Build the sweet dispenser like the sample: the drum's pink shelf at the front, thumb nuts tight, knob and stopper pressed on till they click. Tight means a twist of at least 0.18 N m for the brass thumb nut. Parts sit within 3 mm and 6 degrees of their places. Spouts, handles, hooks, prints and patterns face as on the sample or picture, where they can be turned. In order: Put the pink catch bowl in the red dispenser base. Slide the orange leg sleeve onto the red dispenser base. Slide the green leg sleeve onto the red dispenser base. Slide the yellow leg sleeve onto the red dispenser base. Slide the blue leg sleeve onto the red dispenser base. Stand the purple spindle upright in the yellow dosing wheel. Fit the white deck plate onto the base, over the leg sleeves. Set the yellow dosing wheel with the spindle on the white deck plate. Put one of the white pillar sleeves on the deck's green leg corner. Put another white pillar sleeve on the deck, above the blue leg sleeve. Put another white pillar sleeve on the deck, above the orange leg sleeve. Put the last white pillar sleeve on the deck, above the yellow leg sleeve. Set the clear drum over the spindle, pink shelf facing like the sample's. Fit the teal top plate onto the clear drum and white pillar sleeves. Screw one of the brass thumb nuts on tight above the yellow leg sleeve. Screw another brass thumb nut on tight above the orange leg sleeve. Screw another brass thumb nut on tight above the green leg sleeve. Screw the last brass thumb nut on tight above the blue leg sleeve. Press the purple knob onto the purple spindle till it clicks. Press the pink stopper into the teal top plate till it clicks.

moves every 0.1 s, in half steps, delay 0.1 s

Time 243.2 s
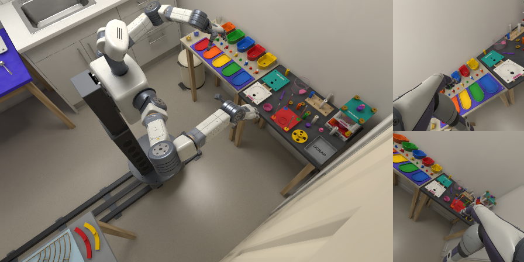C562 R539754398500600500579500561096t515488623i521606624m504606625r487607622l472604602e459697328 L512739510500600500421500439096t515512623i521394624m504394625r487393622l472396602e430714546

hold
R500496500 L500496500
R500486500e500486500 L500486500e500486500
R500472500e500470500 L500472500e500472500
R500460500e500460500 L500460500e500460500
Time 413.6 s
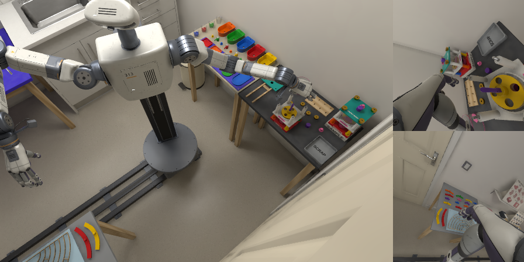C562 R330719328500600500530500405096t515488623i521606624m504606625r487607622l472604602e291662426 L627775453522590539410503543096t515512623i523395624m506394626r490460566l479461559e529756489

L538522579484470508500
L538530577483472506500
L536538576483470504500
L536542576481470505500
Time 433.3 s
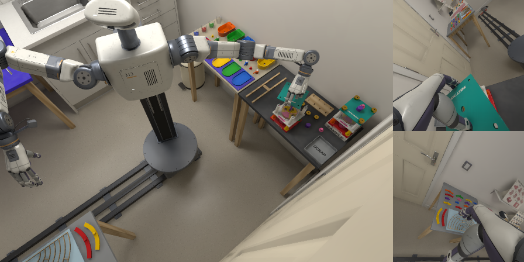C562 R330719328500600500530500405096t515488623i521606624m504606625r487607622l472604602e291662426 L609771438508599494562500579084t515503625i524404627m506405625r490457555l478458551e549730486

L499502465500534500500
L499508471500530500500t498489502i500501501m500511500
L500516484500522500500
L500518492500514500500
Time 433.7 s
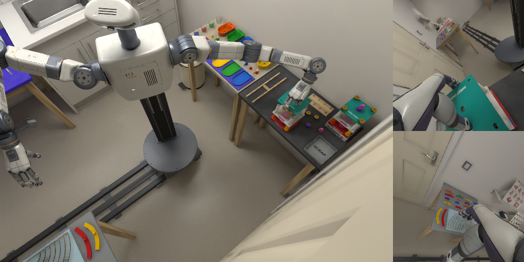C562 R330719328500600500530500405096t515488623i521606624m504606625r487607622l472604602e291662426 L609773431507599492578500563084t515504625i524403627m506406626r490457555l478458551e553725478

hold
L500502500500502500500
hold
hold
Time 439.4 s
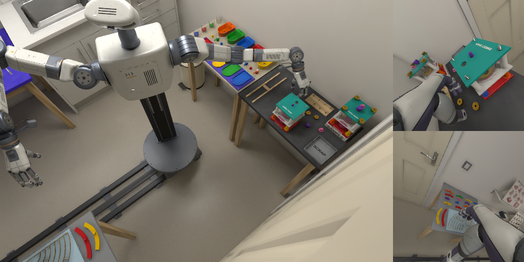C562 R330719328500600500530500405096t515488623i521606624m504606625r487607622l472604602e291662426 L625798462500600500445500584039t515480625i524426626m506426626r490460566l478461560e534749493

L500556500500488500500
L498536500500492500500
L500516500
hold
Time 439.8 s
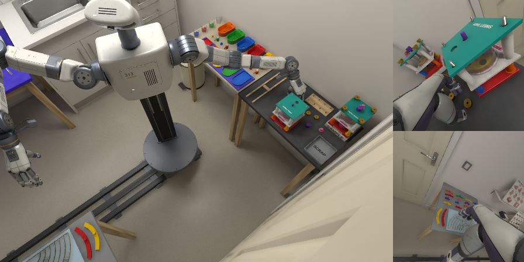C562 R330719328500600500530500405096t515488623i521606624m504606625r487607622l472604602e291662426 L624807462500600500440500580039t515480625i524426626m506426626r490460566l478461560e532752490

hold
L500512500
L498524500
L498532499500498498500
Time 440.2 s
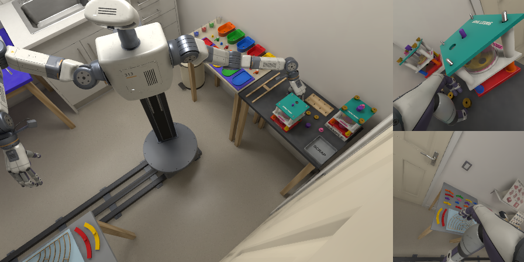C562 R330719328500600500530500405096t515488623i521606624m504606625r487607622l472604602e291662426 L624809462500600500440500580039t515480625i524426626m506426626r490460566l478461560e532752490

L498532500t500494500i500506500m500506500
L500524500500500500500
L500514500i500506500m500506500
L500506500t500495500i500506500m500506500
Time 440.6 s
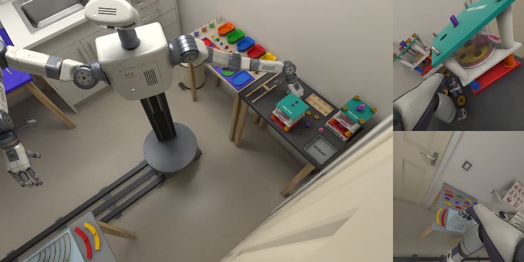C562 R330719328500600500530500405096t515488623i521606624m504606625r487607622l472604602e291662426 L624814462500600500439500579029t515475625i524431626m506431626r490460566l478461560e532753488

L500506500t500495500i500506500m500506500
L500502500t500495500i500506500m500506500
Lt499500500i500506500m500503500
Lt500495499i500502499m500502499
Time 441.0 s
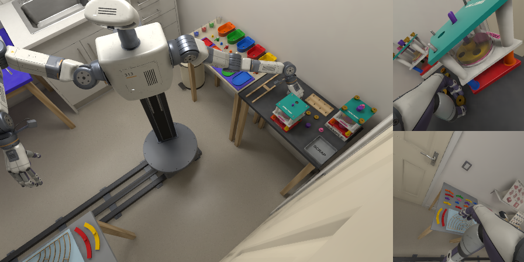C562 R330719328500600500530500405096t515488623i521606624m504606625r487607622l472604602e291662426 L624815462500600500439500580020t515473625i524438626m506437626r490460566l478461560e532753488

Lt501489497i499503498m500504498r500500498l501499498
L500498500t502484495i499504498m500506497r500500497
L500482500t502486496i499505498r500500497l501499497
L500462500i499507498m500508497r500500497
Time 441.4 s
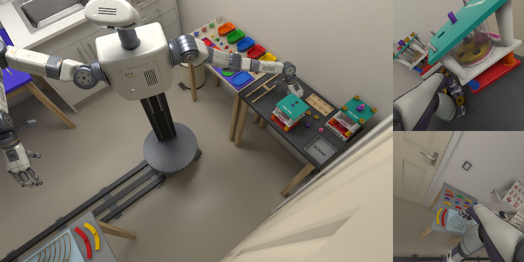C562 R330719328500600500530500405096t515488623i521606624m504606625r487607622l472604602e291662426 L624814462500600500439500580018t516470624i524438625m506437626r490460563l479460557e532753488

L500440500500496500500r500500497l500500498
L500422500500490500500t501487497r500500497l500500498
L500408500500486500500
L500402500500486500500r500499497l500499498
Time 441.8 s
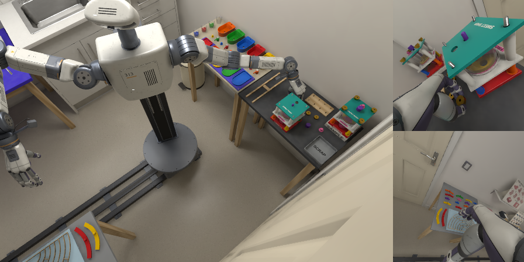C562 R330719328500600500530500405096t515488623i521606624m504606625r487607622l472604602e291662426 L624798462501600500435500576018t516471625i524438625m507437626r490460560l479460555e530752494

L500396500500486500500
L500398498500484500500
L495404489500480502500t501486496r500499498l500499498
L491414473499476502500
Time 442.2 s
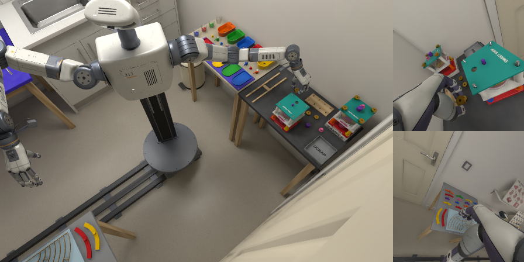C562 R330719328500600500530500405096t515488623i521606624m504606625r487607622l472604602e291662426 L624779462501600500427501568018t516471625i524438625m507437626r490459558l478459553e531748498

L486438452498470500500
L481468433500466500500r499499499l500500499
L479488423500464500500e503510487
L478496419500464500500
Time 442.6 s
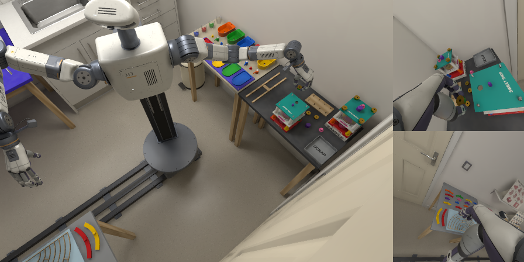C562 R330719328500600500530500405096t515488623i521606624m504606625r487607622l472604602e291662426 L620767450501600500413501550018t516471625i524438625m507437626r490458556l478458551e531749497

L476500420498466500500
L476500420498466500500
L476502420499464502500
L478500419500464502500
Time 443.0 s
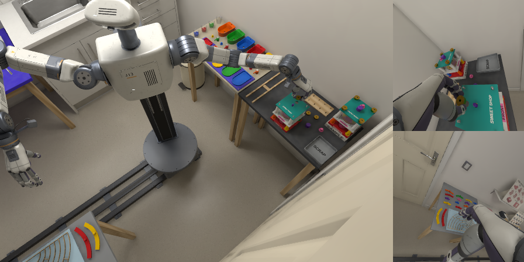C562 R330719328500600500530500405096t515488623i521606624m504606625r487607622l472604602e291662426 L615767433501600500403501525018t516471625i524438625m507437626r490458556l478458551e535750489

L480504427500468500500
L482510436500470500500
L487522458498478500500
L493530479498486500500
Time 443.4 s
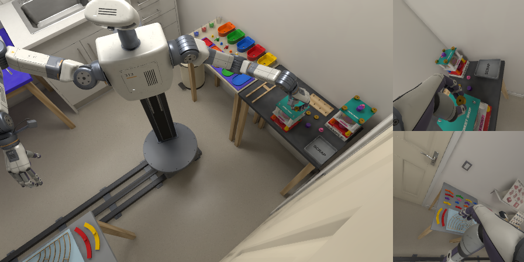C562 R330719327500600500530500405096t515488623i521606624m504606625r487607622l472604602e291662426 L611770417501600500400501500018t516471625i524438625m507437626r490458556l478458551e538751480

L497524495
hold
L500500500500500500500
L500500500
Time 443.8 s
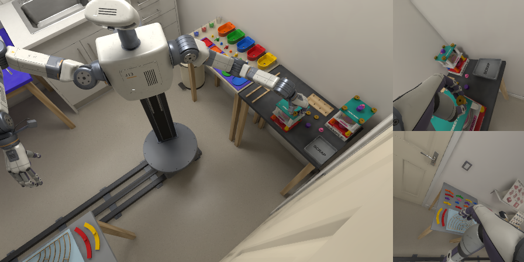C562 R330719328500600500530500405096t515488623i521606624m504606625r487607622l472604602e291662426 L610773417500600499400500498018t516471625i524438625m507437626r490458556l478458551e537752479

hold
L502502501502500500500
L502504501
L502508500502500500500
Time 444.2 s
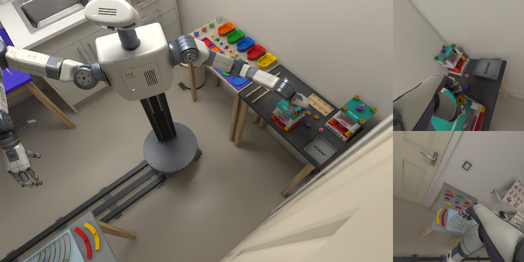C562 R330719328500600500530500405096t515488623i521606624m504606625r487607622l472604602e291662426 L610773417500600500400500498018t516471625i524438625m507437626r490458556l478458551e537752479

L500510500
L500510500
L500510500
L500512500
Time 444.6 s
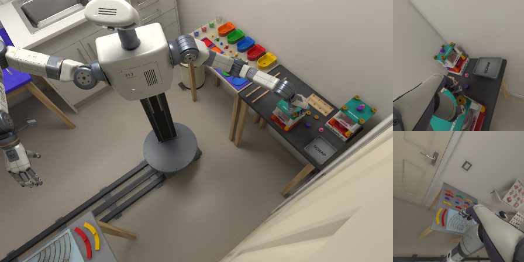C562 R330719328500600500530500405096t515488623i521606624m504606625r487607622l472604602e291662426 L611775417501600501400501498018t516471625i524438625m507437626r490458556l478458551e537753479

L498512500
L500500500
hold
hold
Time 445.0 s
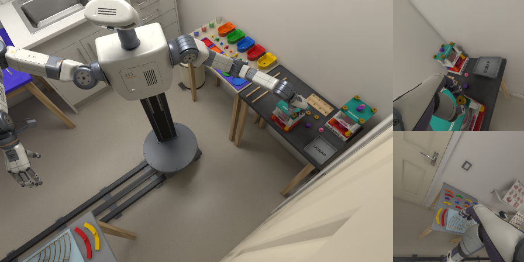C562 R330719328500600500530500405096t515488623i521606624m504606625r487607622l472604602e291662426 L611776417500600501400500498017t516471625i524439625m507438626r490458556l478458551e537753479

hold
hold
hold
L500498500
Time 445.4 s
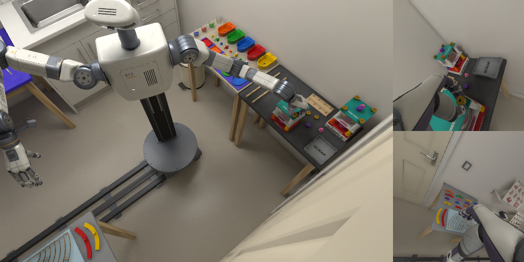C562 R330719328500600500530500405096t515488623i521606624m504606625r487607622l472604602e291662426 L611776417500600501400500498017t516471625i524439625m507438626r490458556l478458551e537753479

L500494500
L500492502
L500494500
Li499505499r500499499
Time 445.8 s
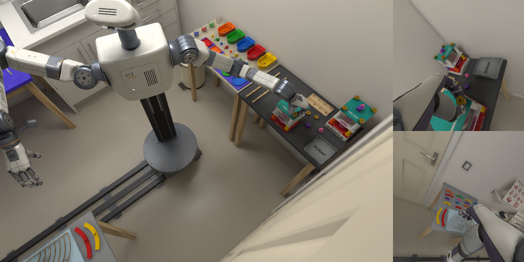C562 R330719328500600500530500405096t515488623i521606624m504606625r487607622l472604602e291662426 L611774417501600501400501498017t516471625i524438625m507438626r490458556l478458551e537753479

hold
hold
hold
L500500502
L500504502
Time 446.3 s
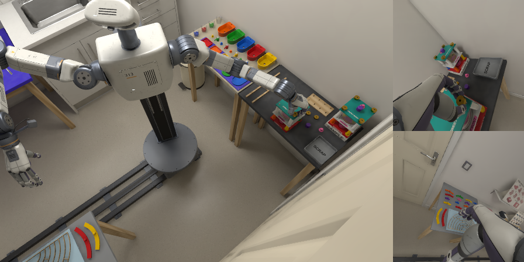C562 R330719328500600500530500405096t515488623i521606624m504606625r487607622l472604602e291662426 L611774417500600501400501498018t516471625i524438626m507437626r490457556l478458551e537752479

L498508500
L498512500
L500512500
L500514500
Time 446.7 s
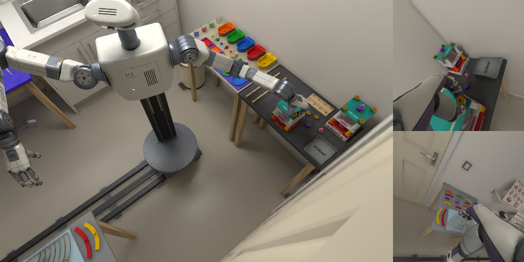C562 R330719328500600500530500405096t515488623i521606624m504606625r487607622l472604602e291662426 L611776417501600501400501498017t516470624i524438626m507437626r490457556l478458551e537753479

L500500500
hold
hold
hold
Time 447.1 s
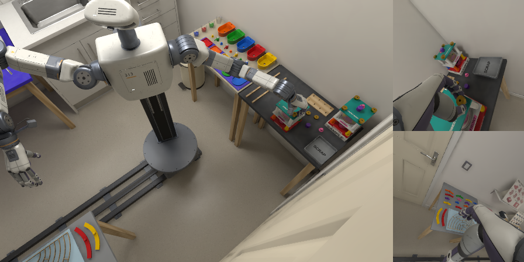C562 R330719328500600500530500405096t515488623i521606624m504606625r487607622l472604602e291662426 L611776417500600501400500498017t516470624i524438626m507437626r490457556l478458551e537753479

hold
hold
L502500500
L501498498
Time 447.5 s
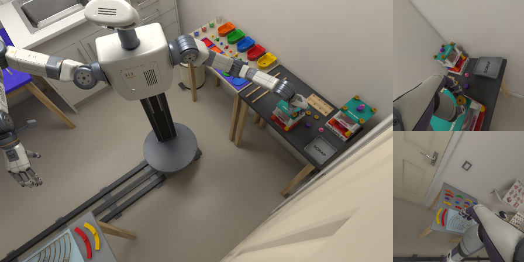C562 R330719328500600500530500405096t515488623i521606624m504606625r487607622l472604602e291662426 L610775417501600501400501498017t516470624i524438626m507437626r490457556l478458551e537753479

L499496496
hold
L500498498
hold
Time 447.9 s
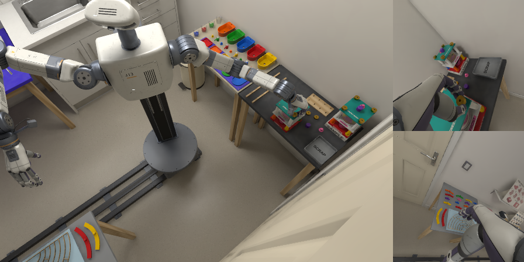C562 R330719328500600500530500405096t515488623i521606624m504606625r487607622l472604602e291662426 L610775416500600501400500498017t516470624i524438626m507437626r490457556l478458551e537753478

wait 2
L500502500
L500506500
L500510500
L500512500
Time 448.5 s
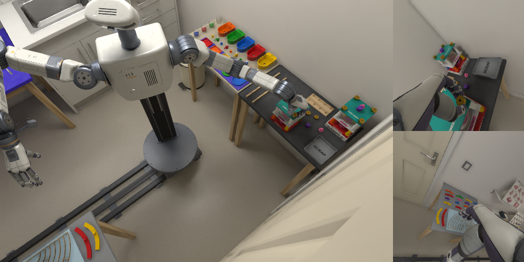C562 R330719328500600500530500405096t515488623i521606624m504606625r487607622l472604602e291662426 L610776416500600501400501498017t516470624i524438626m507437626r490457556l478458551e537753478

L500514500
L500512500
hold
hold
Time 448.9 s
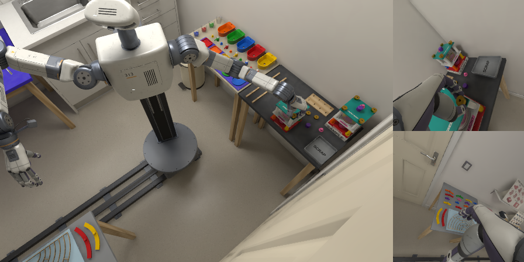C562 R330719328500600500530500405096t515488623i521606624m504606625r487607622l472604602e291662426 L610778416501600501400501498017t516470624i524438626m507437626r490457556l478458551e536754478

hold
L501504498500522502500
L501504498500548502500
L502504500500576502500t502487497m499507497
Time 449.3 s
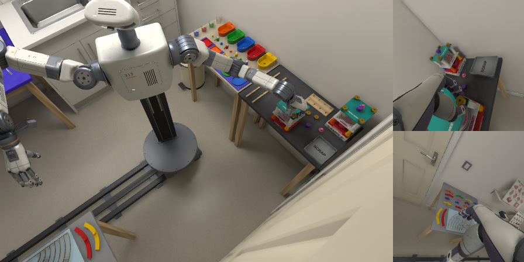C562 R330719328500600500530500405096t515488623i521606624m504606625r487607622l472604602e291662426 L610778416500600501401500514017t516471624i524439626m507438625r490457556l478458551e536753482

L502504500500596502500
L502504500498604500500
L501504498498604500500
L501504498498602500500
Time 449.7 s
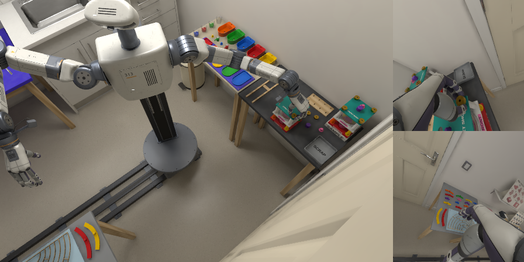C562 R330719328500600500530500405096t515488623i521606624m504606625r487607622l472604602e291662426 L610778416500600502436499577017t517471625i524439626m506439625r490457556l478458551e538746490

L501504498499602502500t500487496i500504499m500505498
L501504498500604502500t499487496
L501504498498606500500
L501504498498590500500
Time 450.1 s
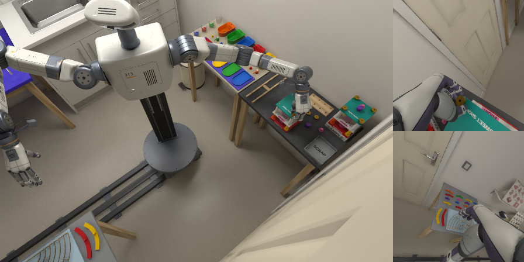C562 R330719328500600500530500405096t515488623i521606624m504606625r487607622l472604602e291662426 L610778416500600502507498600017t517472625i524439626m506439625r490457556l478458551e548735483

L501502498498568500500
L501502498498540500500
hold
hold
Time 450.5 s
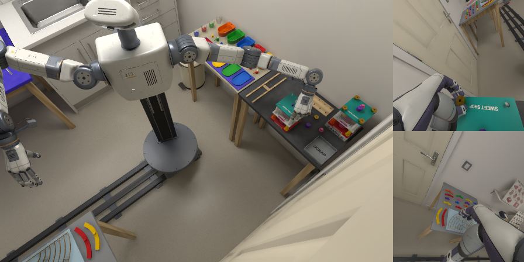C562 R330719328500600500530500405096t515488623i521606624m504606625r487607622l472604602e291662426 L610778416500600501539499592018t517471624i524439626m506439625r490457556l478458551e552731474

L502500500500498500500t498489497m500503499
L504500501499490502500t499495499i500501500m500502500
L504500499498476500500t500501500i500499500m500499500
L502500500500458500500t500503500i500498500m500498500
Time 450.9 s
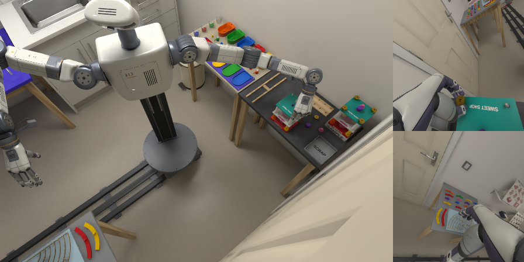C562 R330719328500600500530500405096t515488623i521606624m504606625r487607622l472604602e291662426 L611778416500600500531500595019t517472625i525438626m506438625r490457556l478458551e551732477

L502502501500434500500t500505500i500496500m500496500
L500502502500416500500t499506500i499491500m500493500r500501504l501502502
L499500502500408500500t499503500i499493499r500501503l500501503e452544553
L498498500500404500500r500502507l501502506
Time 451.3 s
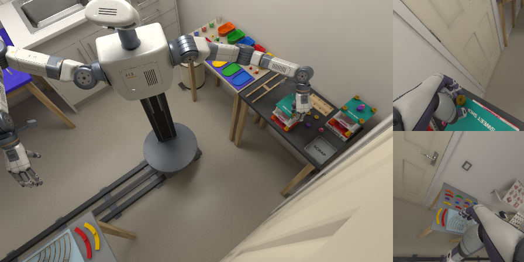C562 R330719328500600500530500405096t515488623i521606624m504606625r487607622l472604602e291662426 L611778417499600501474499597032t516478625i524430626m506431625r490458558l478460553e543739489

L500498500500404500500t499499500i500499500r500501504l500500504
L500500500500406500500t499499500i500501500l500500502
L500500500500404500500i500501500r500500502l500500502e481532490
L498502500500404500500
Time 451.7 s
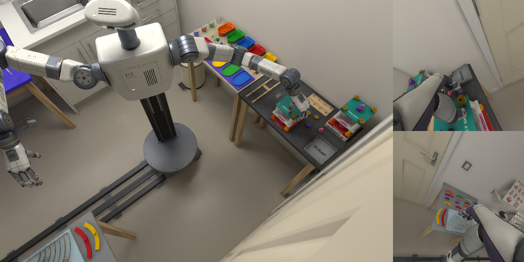C562 R330719328500600500530500405096t515488623i521606624m504606625r487607622l472604602e291662426 L611778417499600500417499556032t515477625i524430625m506430625r490459563l478460557e537746491

L500500498502404500500r500500502
L500500498502406500500r500500502l501500501
L500502498502406500500
L500502500502406501500t500494500i500504500m500505500l501501501
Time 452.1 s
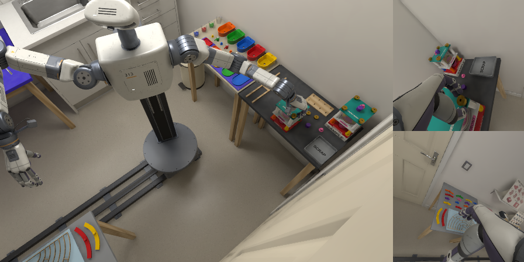C562 R330719328500600500530500405096t515488623i521606624m504606625r487607622l472604602e291662426 L610778417500600499401500489032t515477625i524430625m506430625r490459565l479460559e538751480

L500500500502422501500r500501501
L498500500502446501500t500495500i500504500m500505500
L498502500500474502500t500500499i500504500m500505500
L500500500500498500500t500501500i500504500m500505500
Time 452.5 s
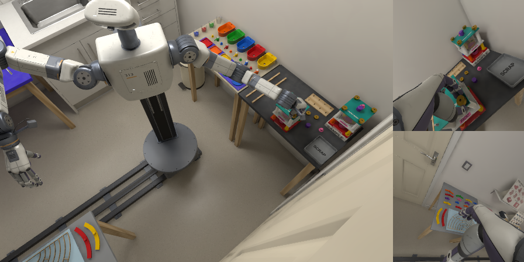C562 R330719327500600500530500405096t515488623i521606624m504606625r487607622l472604602e291662426 L610778417500600499414500449022t515473624i524435625m506436626r490460566l479461559e540752468

L500500502500522500500i500505500m501500500
L500500502500542502500i500505500e499490546
L500502500500566502500t500498500i500501500m500501500
L500502500500586500500t500493499i499502499m500504499r500500499
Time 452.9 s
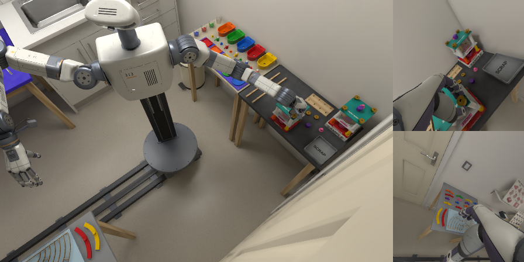C562 R330719328500600500530500405096t515488623i521606624m504606625r487607622l472604602e291662426 L610778417499600500403499477021t515474625i524437626m507437626r490460566l479461559e539751477

L500500500500594500500t501489497i499504498m499506498r500500497l500500498
L500498500498596500500t501488497i499506498m500506498l501500497
L500498500498596500500t500490497i499507498r500500497
L502498500498596499500t500490497i499508498m500506498r500500497l501499497
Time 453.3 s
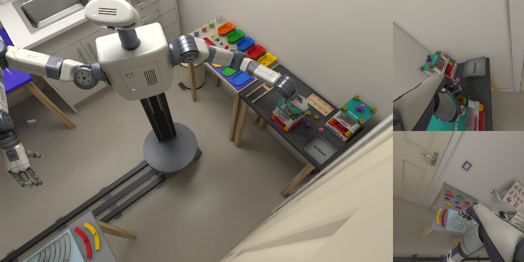C562 R330719328500600500530500405096t515488623i521606624m504606625r487607622l472604602e291662426 L611778417499600501411499545018t516470624i524436626m506439625r490460563l479461557e537746490

L501498498498596500500r500500497
L500498500498596500500r500500497l500500498
L500498500498596500500r500500497l500500498
L500498500498594500500
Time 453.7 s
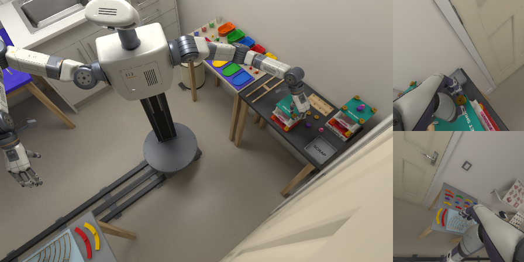C562 R330719328500600500530500405096t515488623i521606624m504606625r487607622l472604602e291662426 L611778417500600501463499593017t516471624i524437626m506439625r490460560l479461554e542739491

L500500498498596500500r500499498l500499498
L500500498498594500500
L500498500500576500500
L500498500500554500500t500489497m500504498r500499499l500499499
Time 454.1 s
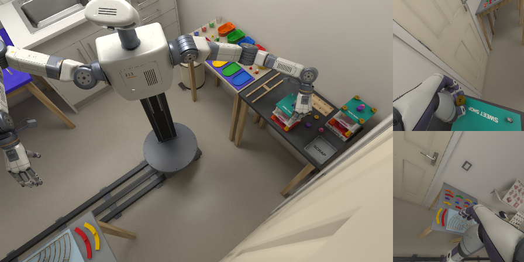C562 R330719328500600500530500405096t515488623i521606624m504606625r487607622l472604602e291662426 L611778416499600500531500595017t516471624i524437625m506440625r490459558l479460552e551731479

L500498502500528500500t499492498i499505498m500503499
L500498502500510500500r500499499l500499499
Lr499499499
Li499506499
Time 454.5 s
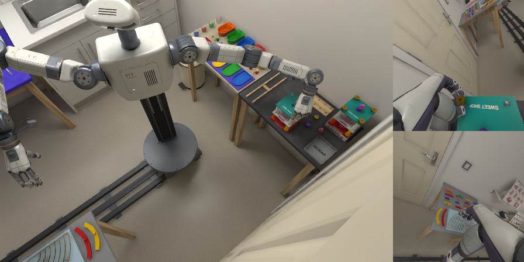C562 R330719328500600500530500405096t515488623i521606624m504606625r487607622l472604602e291662426 L611778416499600500539500592018t515471624i524437625m506439625r490458556l478459551e553729475

Lt499494499i499504499m500503499
L500498500500496500500t500498500i500502500m500501500r501500500
L500498500500490500500t500501500i500499500m500499500
L500500502500474500500t500503500i500497500m500497500
L500500502500452500500t500505499i500495499m500495499
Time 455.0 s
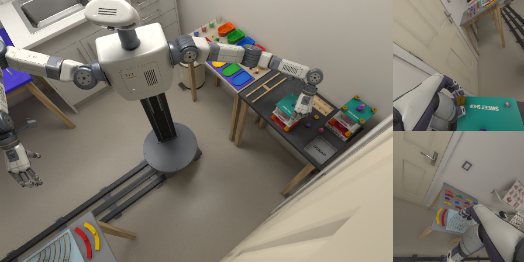C562 R330719328500600500530500405096t515488623i521606624m504606625r487607622l472604602e291662426 L611778416499600500534500594021t515473624i524436626m506438626r491458556l478458551e552730478

L499502502502426500500t500506500i500494500m500492500r499500503l500501504
L498500500500408500500t500502500i500496500r499501504l500501503e453544566
L499498502500400498500m500496500r500501507l501502506e446560547
L500498502500400498500t500499500r500501505l500500503
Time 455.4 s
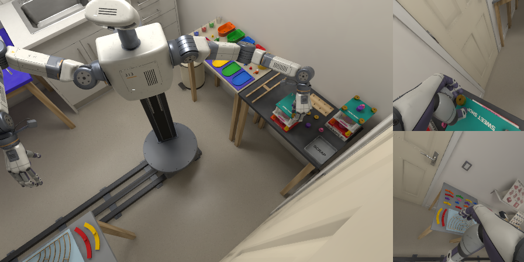C562 R330719328500600500530500405096t515488623i521606624m504606625r487607622l472604602e291662426 L611778417499600501477499597032t515477624i524430626m506430626r490459560l478460554e543739490

L500500500500400500500r500501504l500500503e465538517
L500500498500400500500r500500502l500500502
L500502498500398500500i499500500r500500502
L500502498500394500500
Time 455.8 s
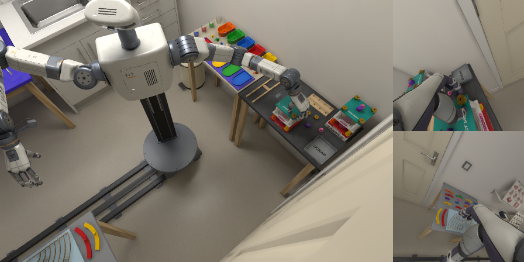C562 R330719328500600500530500405096t515488623i521606624m504606625r487607622l472604602e291662426 L611778417499600500412500547032t515477624i524430625m506430625r490460565l478460558e537746491

L498502499500392500500l501500501
L498500499502390500500e520514425
L500502498502390501500l500501501
L500500500502390501500e526500399
